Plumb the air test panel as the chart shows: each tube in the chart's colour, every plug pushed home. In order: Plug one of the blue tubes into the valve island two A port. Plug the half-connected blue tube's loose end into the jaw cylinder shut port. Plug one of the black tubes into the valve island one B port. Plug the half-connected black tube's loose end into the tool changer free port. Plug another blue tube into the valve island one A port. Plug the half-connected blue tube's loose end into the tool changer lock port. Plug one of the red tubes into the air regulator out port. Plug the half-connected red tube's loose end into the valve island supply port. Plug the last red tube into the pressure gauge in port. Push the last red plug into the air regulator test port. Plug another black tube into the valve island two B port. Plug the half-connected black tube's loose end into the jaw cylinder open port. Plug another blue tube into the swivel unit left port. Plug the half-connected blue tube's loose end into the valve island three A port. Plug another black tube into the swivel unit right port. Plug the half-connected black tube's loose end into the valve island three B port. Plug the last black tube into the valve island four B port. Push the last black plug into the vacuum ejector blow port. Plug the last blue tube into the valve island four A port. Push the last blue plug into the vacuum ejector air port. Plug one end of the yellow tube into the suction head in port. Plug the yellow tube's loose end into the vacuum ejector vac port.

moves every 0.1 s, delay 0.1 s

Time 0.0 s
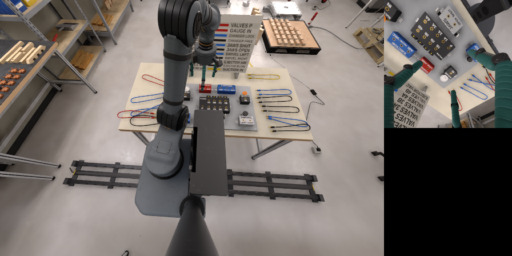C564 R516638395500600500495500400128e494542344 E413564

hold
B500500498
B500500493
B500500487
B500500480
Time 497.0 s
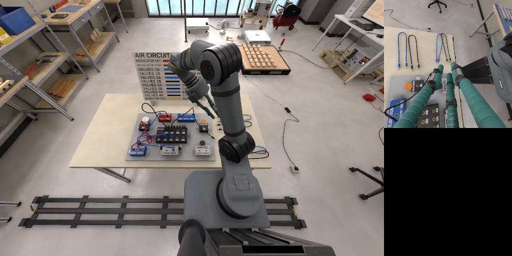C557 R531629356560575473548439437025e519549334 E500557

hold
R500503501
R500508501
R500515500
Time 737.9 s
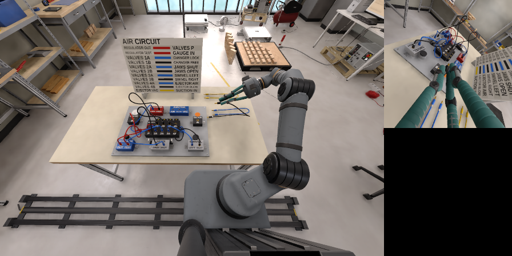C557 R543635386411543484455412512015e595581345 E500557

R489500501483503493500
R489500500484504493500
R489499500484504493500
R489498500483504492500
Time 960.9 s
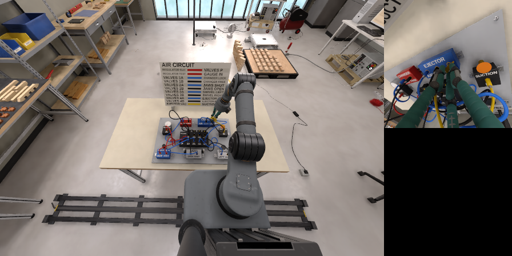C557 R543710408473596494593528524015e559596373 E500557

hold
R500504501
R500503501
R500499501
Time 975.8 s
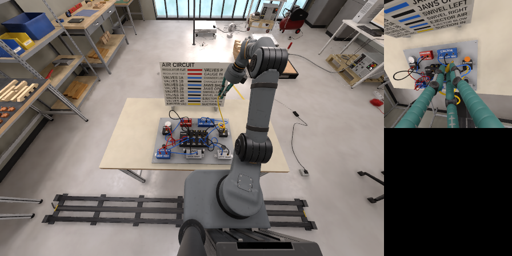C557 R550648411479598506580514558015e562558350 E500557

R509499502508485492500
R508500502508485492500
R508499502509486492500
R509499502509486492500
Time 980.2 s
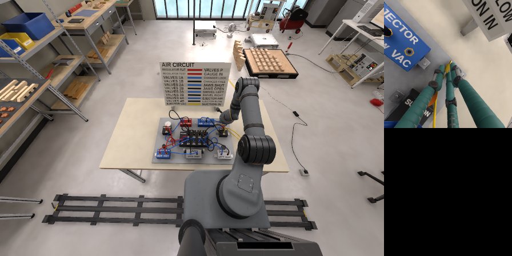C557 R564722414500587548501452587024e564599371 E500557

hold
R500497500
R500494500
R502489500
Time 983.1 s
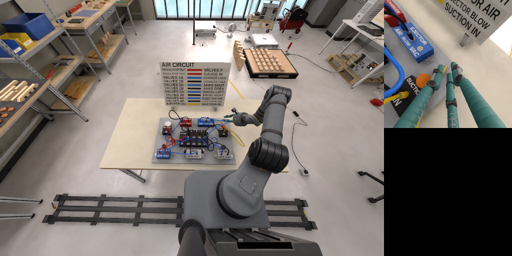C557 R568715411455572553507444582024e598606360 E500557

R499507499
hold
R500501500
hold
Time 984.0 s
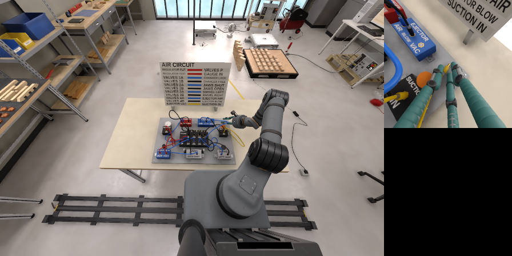C557 R568719410455571554508443582024e598609360 E500557

R499506499
R500503499
hold
hold
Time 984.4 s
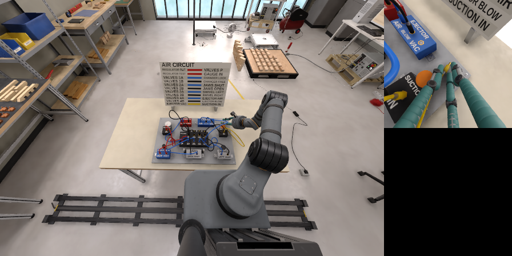C557 R568721410454571554507443582024e598611360 E500557

R498502500
R498502500500500500476
hold
hold
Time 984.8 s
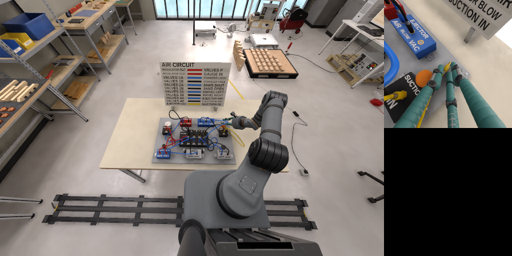C557 R568721410455571554507442581022e598611360 E500557

hold
hold
hold
hold
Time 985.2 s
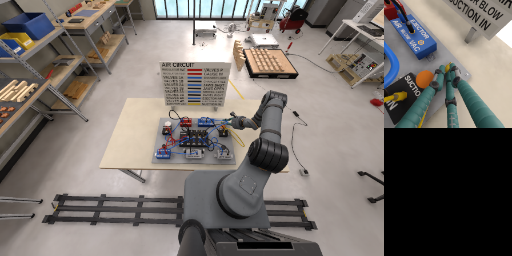C557 R567721410454571554507443582015e598611360 E500557

hold
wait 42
R500498500
R501496501
R502490502
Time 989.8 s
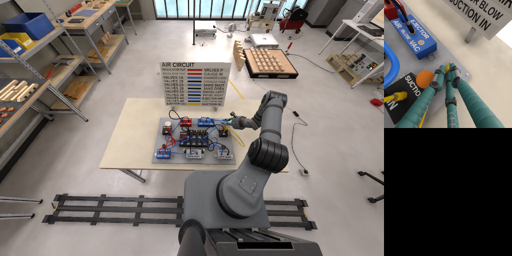C557 R567721410454571554507443582015e598611360 E500557

R503483502
R502479502
R501478502
R501480502
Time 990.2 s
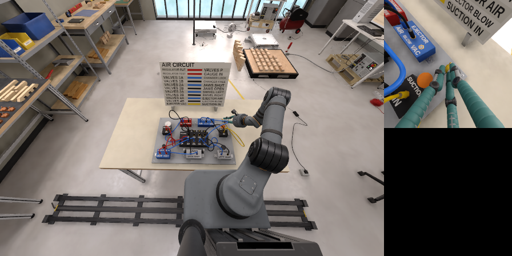C557 R568715410455571554507443582015e598605360 E500557

R501485501
R500491500
R500497500
hold
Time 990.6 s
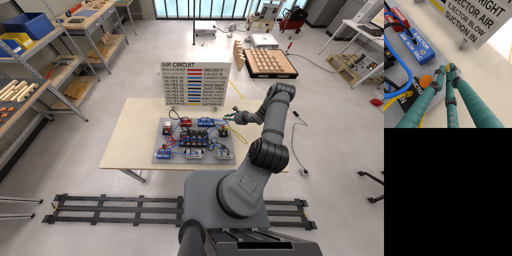C557 R569708411454571554507443582015e598598359 E500557

hold
hold
hold
hold
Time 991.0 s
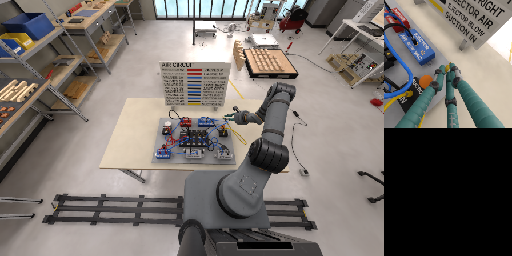C557 R569708411454571554507443582015e598598359 E500557

hold
R500495500
R500489500
R500479500
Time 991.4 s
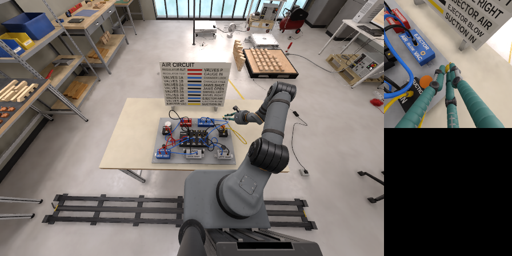C557 R569707411454571554507443582015e598597359 E500557

R500471500
R500463500
R499458500
R499457500500500501500
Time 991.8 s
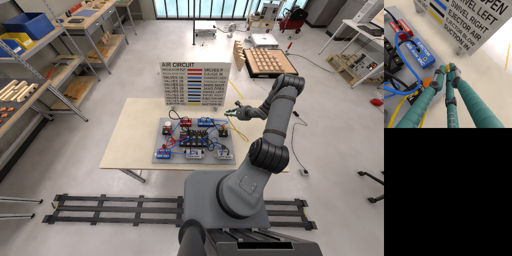C557 R569690411455571554507443582015e596582354 E500557

R499459500499501501500
R498466500499504501500
R496474500498507501500
R494484501497510501500
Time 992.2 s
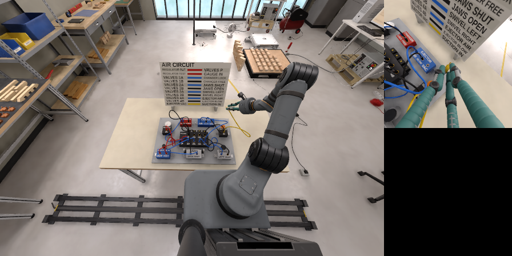C557 R568677410457571555512444582015e593571349 E500557

R494492500496514501500
R493497499496516501500
R492499499496517501500
R492500499496518501500
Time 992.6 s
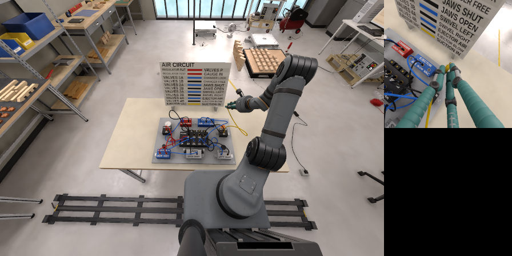C557 R565673410469574560533449580015e582562347 E500557

R493501498495518500500
R493501498495518500500
R493500499495518501500
R493500499495518501500
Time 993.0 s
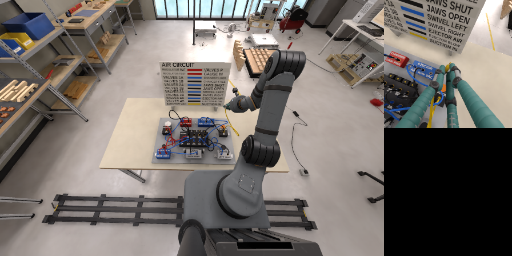C557 R562673409483578561552455573015e574560348 E500557

R493500499496518500500
R492500499496518500500
R492499499495518500500
R493500499495518500500
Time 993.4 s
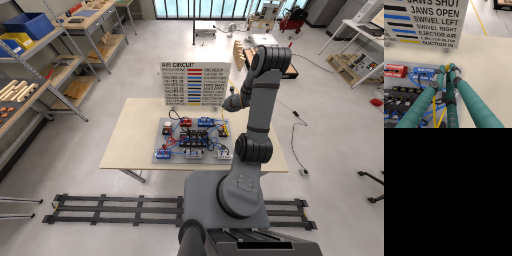C557 R559673409498581558570460559015e562557349 E500557

R493500499495518501500
R493500500494516503500
R493500500493514505500
R494500500492511508500
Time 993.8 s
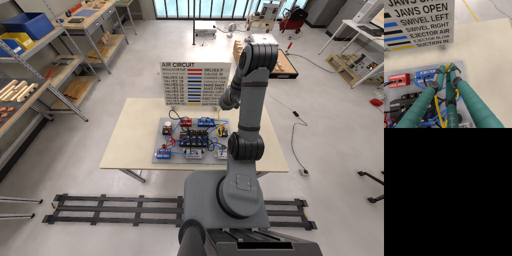C557 R556673408508586550584467543015e551555349 E500557

R494500501491507510500
R494500501490505513500
R494500501489504514500e518504503
R494499501489504515500e518506506
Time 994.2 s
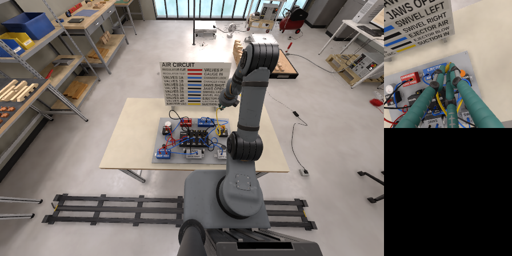C557 R553674408499593536592487536015e552555349 E500557

R494499501490504515500
R494500501490504515500
R495501501490504515500
R495502500490504515500
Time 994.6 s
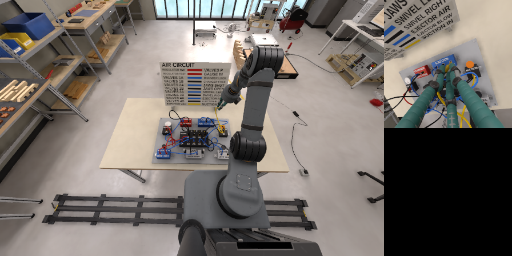C557 R550674408480596521594513531015e559559353 E500557

R494502500489504515500
R494502499489505515500
R494502499490505515500
R494503499490504515500
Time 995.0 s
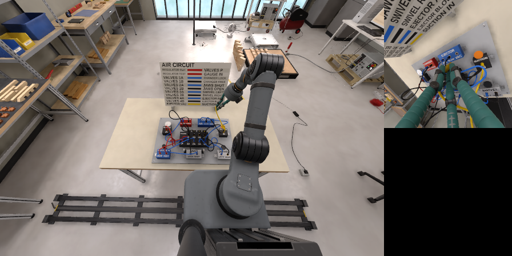C557 R548675408460591507590538520015e567567358 E500557

R494504499490504514500
R495511500492504512500
R496518500494503509500
R497527500496502506500
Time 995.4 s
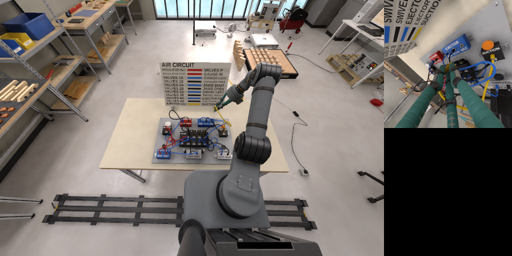C557 R545678408444583498582556509015e574580364 E500557

R499534500498501503500
R500538500
R500537500
R500531500
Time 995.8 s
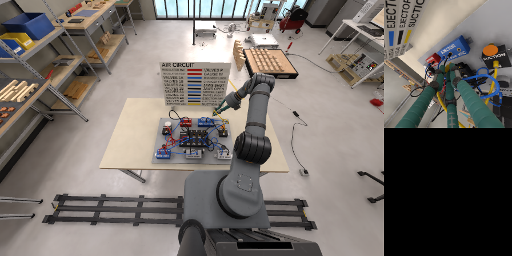C557 R545693408440580495579560507015e577594368 E500557

R500525500
R500517500
R500510500500501500500
R500505500
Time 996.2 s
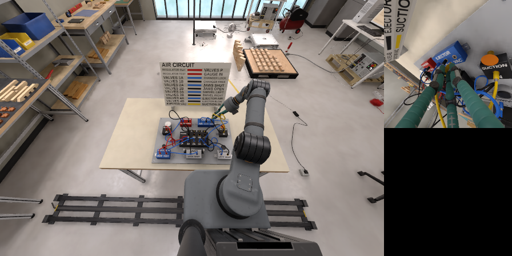C557 R545703408440580496580560507015e577603370 E500557

R500501500
hold
hold
R500500500
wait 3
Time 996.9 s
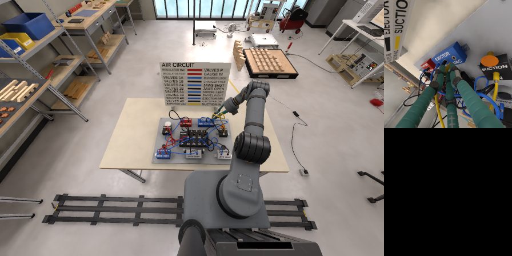C557 R545703408440580496580560506015e577603370 E500557

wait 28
R501503500
R502506501
R502509501
R502510501500499499500
R500510500
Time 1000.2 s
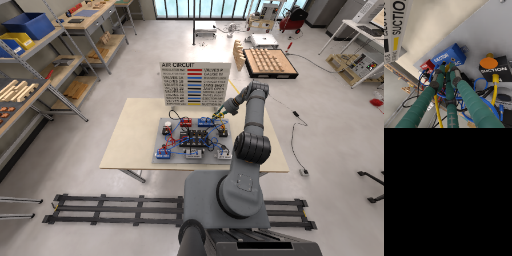C557 R545706408440580496580560506015e578606370 E500557

R498508499
R498506499
R499506499
R500505500
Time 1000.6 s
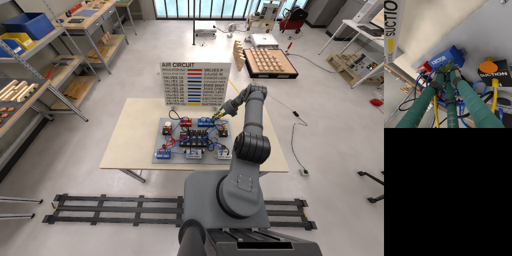C557 R545709408441580495580559507015e577610370 E500557

hold
R501502500
hold
hold
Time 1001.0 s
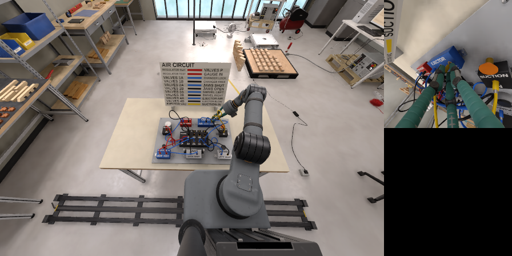C557 R545710408440580495580560507015e577610371 E500557

hold
R501502500
R501503500500500498500
R501503501501500495500
R501503501501500491500
R500502501501500487500
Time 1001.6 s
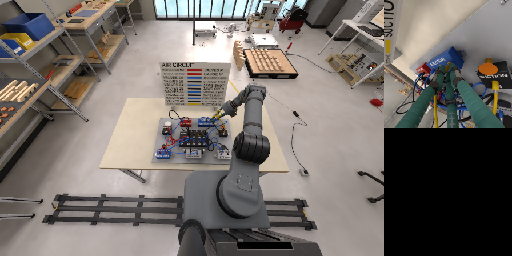C557 R545711408444582496582557507015e576609371 E500557

R499501500501500485500
R500500500501500488500
R500501500500500493500
R501503500499500499500
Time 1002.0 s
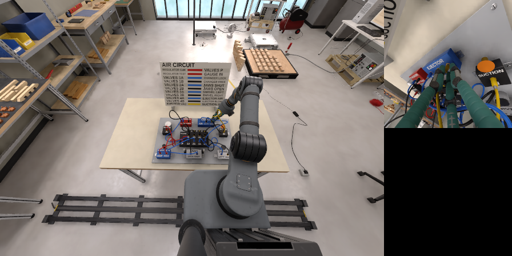C557 R545711408459591498591541508015e569599372 E500557

R501506500499500503500
R501509499
R500511498
R500511498
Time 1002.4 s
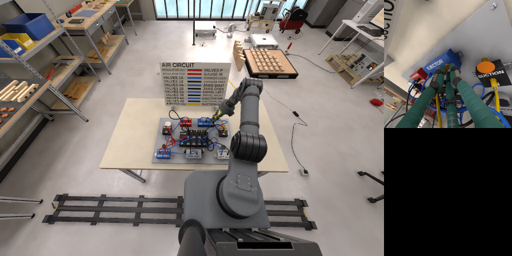C557 R545712408456590498590544507015e569601373 E500557

R499510498
hold
hold
hold
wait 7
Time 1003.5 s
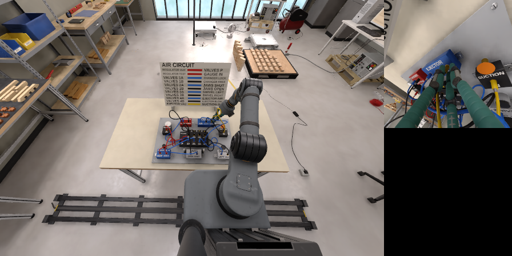C557 R545713408456590498590544507015e569602373 E500557

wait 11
R500505499
R500501500499499499510
hold
hold
hold
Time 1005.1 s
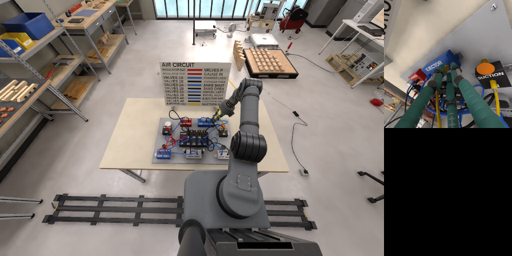C557 R545713408457590497590543507025e569602372 E500557

R500499500
R501498500
R502496501
R505492501
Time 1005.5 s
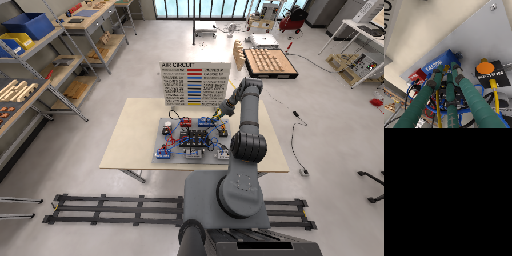C557 R545712408457590497590543507025e569601372 E500557

R509488502
R513483503
R516479504
R518475506
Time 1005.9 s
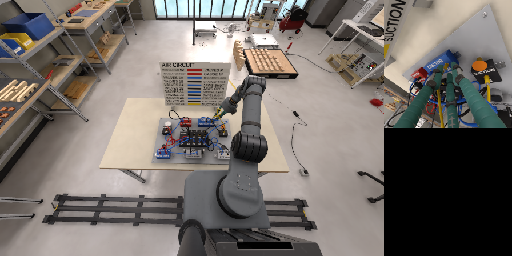C557 R551705409457590497590543507025e572597370 E500557

R518474507
R517472506
R515469505
R511466504
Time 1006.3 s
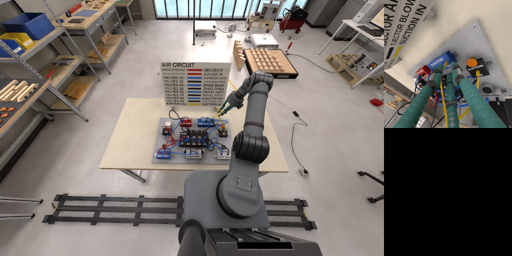C557 R557694412457590497590543507025e575593369 E500557

R507463503
R503460501
R501458500
R500458500
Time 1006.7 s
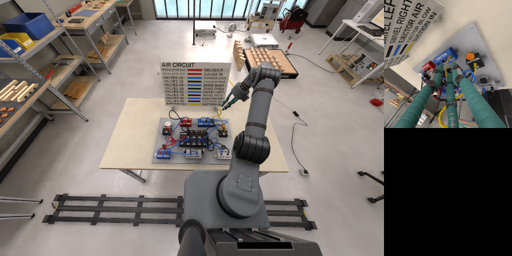C557 R560677413457590497590543507025e576584365 E500557

R501459501500500501540
R504461503500500501540
R507463505499500500540
R509469507499499500540
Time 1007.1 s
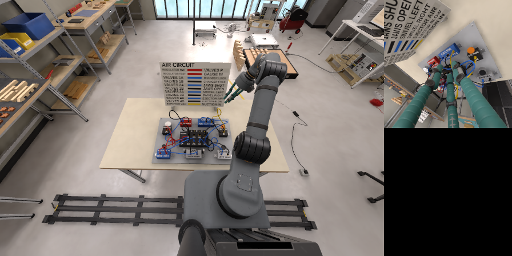C557 R561659414457590498590543507032e576576362 E500557

R510476509499499501540
R509485508
R506492505
R503497502
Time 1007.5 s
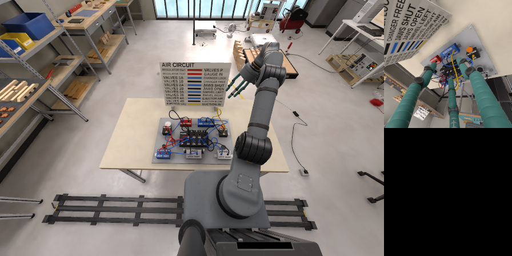C557 R565649417457590497590543507067e578580363 E500557

R500499501
R499501500500500500500
hold
R500500500
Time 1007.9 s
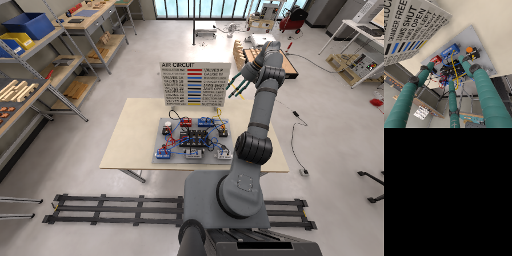C557 R566649417457590497590543507076e579582364 E500557

hold
hold
hold
hold
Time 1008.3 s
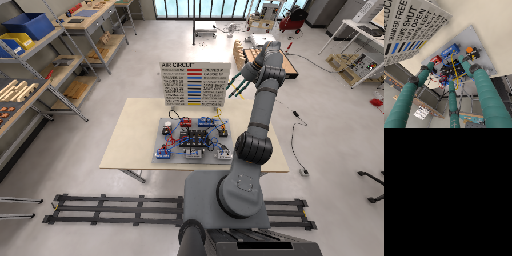C557 R566649417457590497590543507076e579582364 E500557

hold
hold
hold
hold
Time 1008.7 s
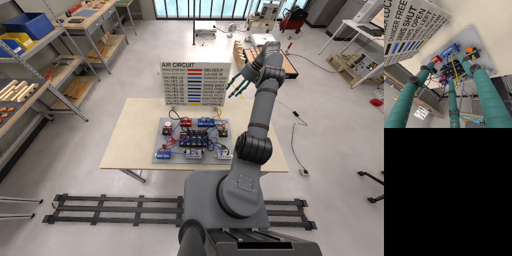C557 R566649417457590497590543507076e579582364 E500557

done
